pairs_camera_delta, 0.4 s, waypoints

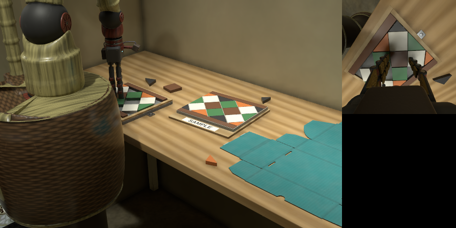R -196 -90 1741, 5 90 43, 4 -43 90, 61. Base. Camera 709, -5 -90 -43

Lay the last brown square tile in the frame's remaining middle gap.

position x=+4 y=-12 z=-4 | base forward=+0 left=+0 turn_left=+0.0
